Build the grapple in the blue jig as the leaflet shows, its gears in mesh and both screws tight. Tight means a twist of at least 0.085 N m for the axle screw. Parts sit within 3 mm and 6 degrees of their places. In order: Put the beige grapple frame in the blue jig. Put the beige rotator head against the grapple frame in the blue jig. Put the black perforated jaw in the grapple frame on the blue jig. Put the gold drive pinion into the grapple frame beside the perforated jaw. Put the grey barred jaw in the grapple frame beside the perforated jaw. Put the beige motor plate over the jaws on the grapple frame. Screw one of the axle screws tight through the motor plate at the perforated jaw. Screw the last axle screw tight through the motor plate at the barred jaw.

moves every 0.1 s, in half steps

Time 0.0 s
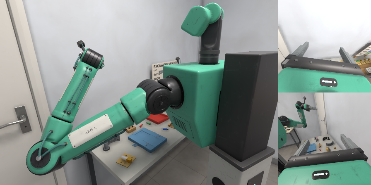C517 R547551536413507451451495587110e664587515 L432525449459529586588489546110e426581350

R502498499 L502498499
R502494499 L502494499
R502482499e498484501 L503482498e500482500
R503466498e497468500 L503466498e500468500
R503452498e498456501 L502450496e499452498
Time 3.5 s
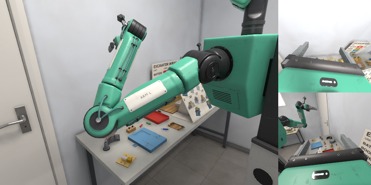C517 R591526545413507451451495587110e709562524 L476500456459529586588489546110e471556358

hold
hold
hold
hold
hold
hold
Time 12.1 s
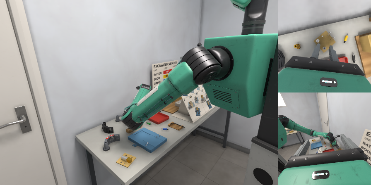C517 R591526545413507451451495587110e709562524 L497624535482588545593500536031e491585420

L502532499
L502522499
L499510498
L499506498
hold
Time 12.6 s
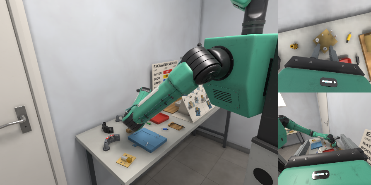C517 R591526545413507451451495587110e709562524 L498629535482588545593500536031e492587420

hold
L500498497500498500469
hold
hold
hold
L500494497
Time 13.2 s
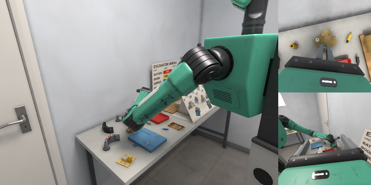C517 R591526545413507451451495587110e709562524 L498629535482588545593501537010e492587420

L500482497
L500468497
L499462498
L500462497
L502474499
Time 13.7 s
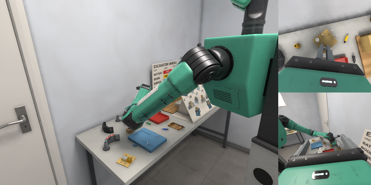C517 R591526545413507451451495587110e709562524 L498622535482588545593500537010e491585420

hold
hold
L500498497501502502500
hold
hold
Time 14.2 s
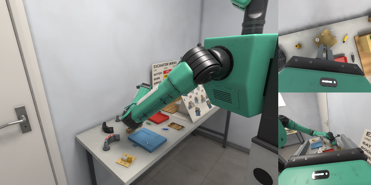C517 R591526545413507451451495587110e709562524 L498621535482587545593501536010e490585420

L500486497500498500500
L501472487500496500500
L503462459500484500500
L504460423500472500500
L507460402502464499500
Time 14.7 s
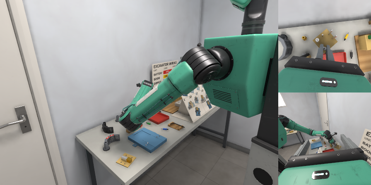C517 R591526545413507451451495587110e709562524 L499614525475587542587501549010e489585416

L507460399502462499500
L507466399499462498500e473486455
L506472398499460498500e453458458
L506482398499462498500e444442459
L506490395500462500500e448438461
